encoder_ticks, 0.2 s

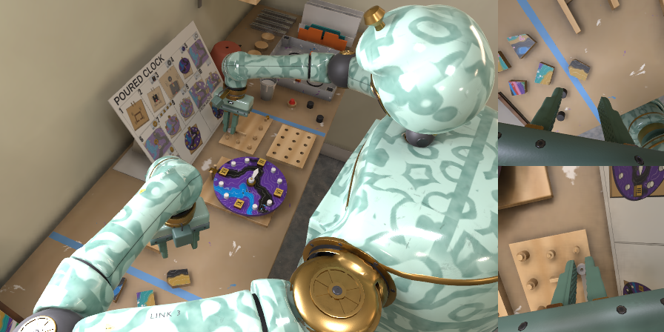R joints 67 39 -71 68 107 -94 -50, 552 -286 33, -3 15 -99, 98 22 0, 13. L joints 94 47 -97 129 113 -102 80, 364 172 157, 1 0 -100, -56 -83 -1, 50. Torso joints 336. Base. Camera 79 463 867, 31 -59 -75, -84 -54 9
2813,2495,1240,2817,3260,977,1483,13,3113,2587,947,3521,3336,891,2961,50,336,0,0,2048

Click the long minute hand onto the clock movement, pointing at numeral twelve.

2813,2496,1239,2820,3260,977,1485,12,3113,2587,947,3520,3336,891,2961,50,336,0,0,2048
